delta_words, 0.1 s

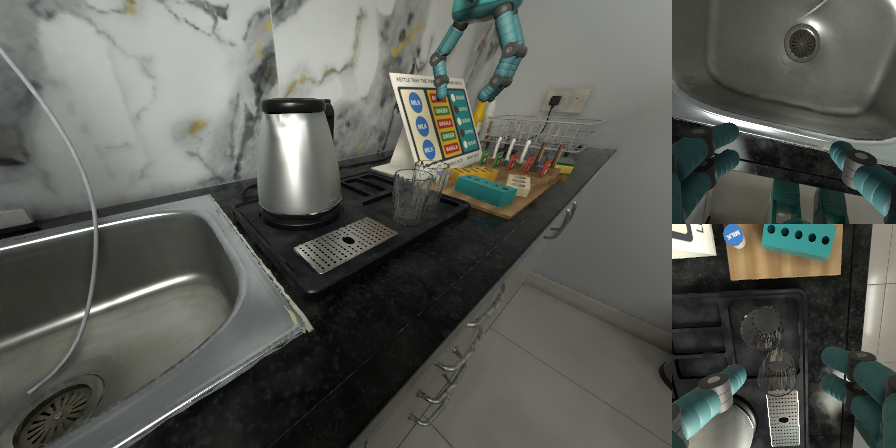R 208 -7 422, 0 100 0, 62 0 -79, 57, tips 0 -38 145, 12 37 147, -12 36 147. L -350 -5 20, 0 100 1, 66 -1 75, 70, tips 0 44 146, 12 -42 147, -12 -42 147. Base. Head -38 30. Camera 214, 0 50 87, 100 0 0

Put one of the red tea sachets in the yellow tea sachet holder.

R right 1 away 1 tipaway 0 open 1i500500500m500500500 L right 1 away 1 tipaway 0 open 1t500500500i500500500m500500500 B498476499
